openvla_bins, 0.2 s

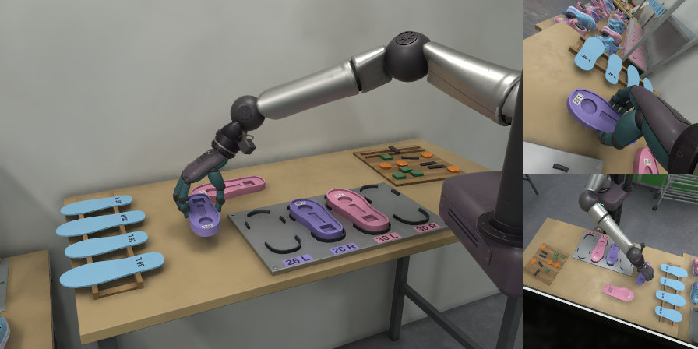R -133 77 1087, 1 92 39, -96 11 -25, 52, tips 15 13 124, 21 82 125, 4 79 125, -13 79 121, -28 77 109. Base. Camera 555, -1 -92 -40

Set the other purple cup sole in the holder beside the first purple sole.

138 126 124 128 170 147 99 128 128 128 128 128 128 128 128 128 128 128 128 128 128 128 128 128 128
